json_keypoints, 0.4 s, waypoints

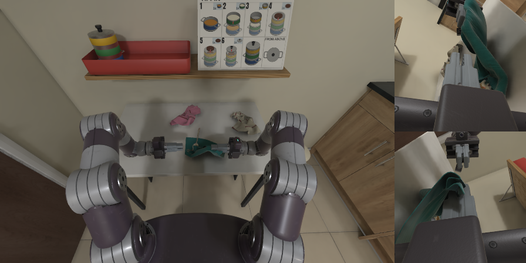R 429 -79 116, -1 100 0, 22 0 98, 3. L 433 80 122, 9 -99 -5, -35 2 -94, 4. Base. Head 0 48. Camera 22 0 690, 67 0 -74, 0 -100 0
{"right": {"points": [429.9, -198.5, 115.2, 426.7, -78.5, 104.6, 431.8, -78.6, 126.9]}, "left": {"points": [421.9, 199.0, 128.2, 428.7, 79.8, 110.8, 437.0, 79.4, 133.3]}, "base": [0.0, 0.0, 0.000], "head": [-0.001, 0.838]}

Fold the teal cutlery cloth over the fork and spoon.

{"right": {"points": [426.6, -199.3, 111.1, 426.8, -79.3, 99.6, 425.0, -79.4, 123.2]}, "left": {"points": [408.6, 218.1, 144.5, 435.3, 104.4, 113.2, 443.6, 102.4, 140.9]}, "base": [0.1, 0.0, 0.000]}
